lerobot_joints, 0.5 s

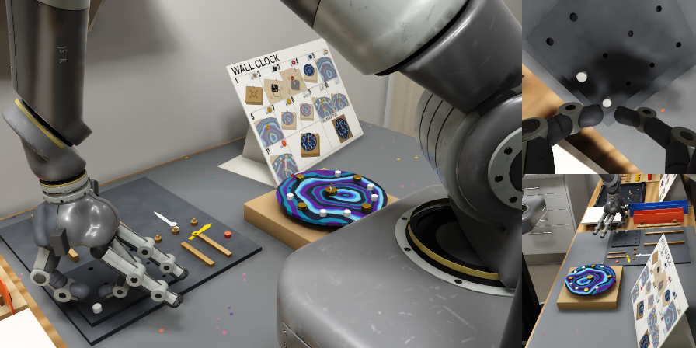R joints -50 44 -26 111 20 41 121, 495 228 45, -3 -4 -100, -60 -79 5, 12, tips 0 -19 158, 30 124 157, 0 17 160, -30 124 158. Torso joints 797. Base. Camera -107 379 529, 71 -55 -44, -62 -79 -1
{"j1.pos": -49.7, "j2.pos": 44.4, "j3.pos": -26.0, "j4.pos": 110.7, "j5.pos": 20.0, "j6.pos": 40.5, "j7.pos": 120.7, "grip.pos": 8, "thumb_x.pos": 0.0, "thumb_y.pos": -19.2, "thumb_z.pos": 157.7, "index_x.pos": 30.3, "index_y.pos": 124.3, "index_z.pos": 157.2, "middle_x.pos": 0.0, "middle_y.pos": 16.6, "middle_z.pos": 160.0, "ring_x.pos": -30.3, "ring_y.pos": 124.0, "ring_z.pos": 157.7, "t1.pos": 796.6, "forward.pos": 0.0, "left.pos": 0.0, "turn_left.pos": 0.0}

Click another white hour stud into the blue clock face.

{"j1.pos": -48.7, "j2.pos": 46.6, "j3.pos": -24.7, "j4.pos": 110.3, "j5.pos": 21.9, "j6.pos": 38.3, "j7.pos": 120.2, "grip.pos": 8, "thumb_x.pos": 0.0, "thumb_y.pos": -19.3, "thumb_z.pos": 157.8, "index_x.pos": 30.3, "index_y.pos": 123.9, "index_z.pos": 157.2, "middle_x.pos": 0.0, "middle_y.pos": 16.7, "middle_z.pos": 159.9, "ring_x.pos": -30.3, "ring_y.pos": 124.7, "ring_z.pos": 157.3, "t1.pos": 796.6, "forward.pos": 0.0, "left.pos": -0.1, "turn_left.pos": 0.0}
